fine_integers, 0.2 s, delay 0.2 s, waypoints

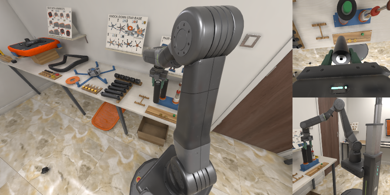R 330 424 284, 1 0 -100, 38 -93 0, 51. Base. Camera -115 62 744, 47 51 -72, 73 -68 0
32984,42405,28372,-30792,-6076,-90,5139,0,0,0

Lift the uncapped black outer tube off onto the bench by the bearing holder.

32988,42330,19532,-30869,-5933,-47,3994,18,34,0
